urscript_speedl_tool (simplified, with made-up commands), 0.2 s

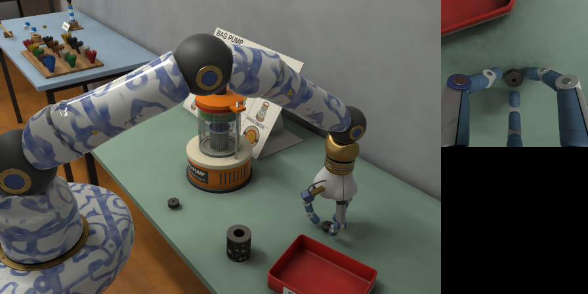R 249 638 699, 0 100 -1, -11 1 99, 40, tips 0 -28 147, 24 14 146, -24 14 146. Base. Camera 665, 0 53 85, 100 0 0

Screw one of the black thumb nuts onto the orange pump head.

speedl(in_tool([-0.003, 0.003, 0.030, 0.00, 0.00, 0.00]), a=5)
rq_move(196)
set_thumb([0.000, 0.025, 0.000])
set_index([-0.015, -0.009, 0.000])
set_middle([0.018, -0.007, 0.000])
set_base([0.000, 0.000, 0.00])
